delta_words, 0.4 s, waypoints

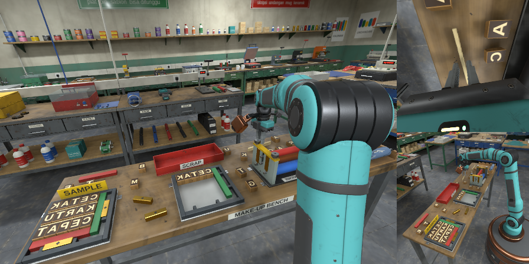R 299 455 818, 0 100 -1, 42 -1 -91, 18. Camera 498, -2 43 90, 100 5 0

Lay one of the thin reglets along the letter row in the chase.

R down 18
